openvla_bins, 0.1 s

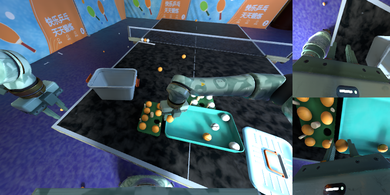R 119 100 496, 1 64 77, 99 -12 9, 39. L -348 59 395, 0 64 77, 22 -75 63, 30. Base. Head 0 50. Camera 1300, 0 -64 -77

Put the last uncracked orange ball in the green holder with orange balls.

115 127 135 128 128 128 86 128 128 128 128 128 128 69 128 128 128 128 128
